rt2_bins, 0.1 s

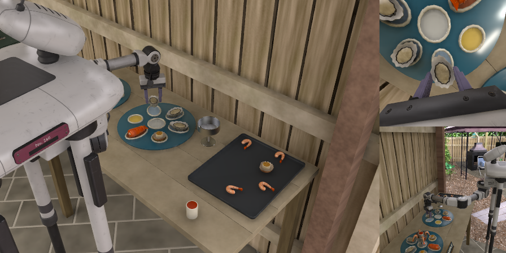R 773 217 70, -1 0 -100, -76 65 1, 49. Base. Camera -340 -847 1051, 64 49 -60, 61 -79 0

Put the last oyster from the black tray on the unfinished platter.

0 128 128 128 128 128 128 143 128 128 128
